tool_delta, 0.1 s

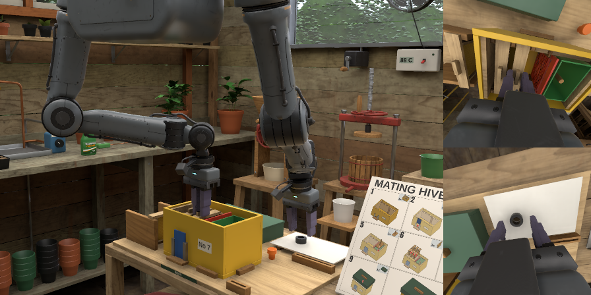R 239 466 1361, 9 99 10, 72 0 -70, 54. L -51 399 1303, 0 100 -1, 72 -1 -69, 20. Base. Camera 1338, 0 17 99, 100 -1 0

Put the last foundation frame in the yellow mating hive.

R500500500 L500499493500500500500
